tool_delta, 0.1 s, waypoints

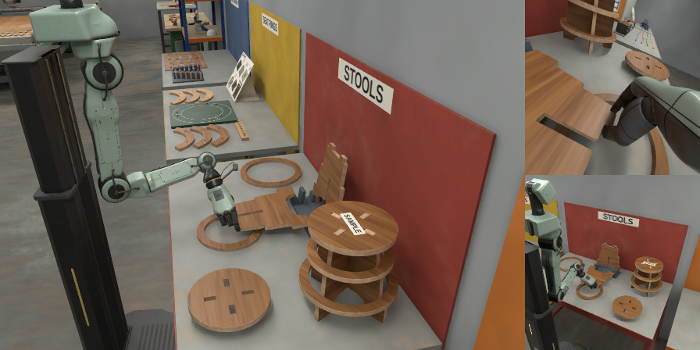R -122 933 1377, 27 96 7, 21 1 -98, 15, tips 20 32 148, 20 80 150, 8 54 76, -14 52 67. Base. Camera 976, -1 46 89, 100 2 0

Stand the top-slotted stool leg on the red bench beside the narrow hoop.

R496500498499501500486t503526491i505473491m500500500r500499500 B500500500
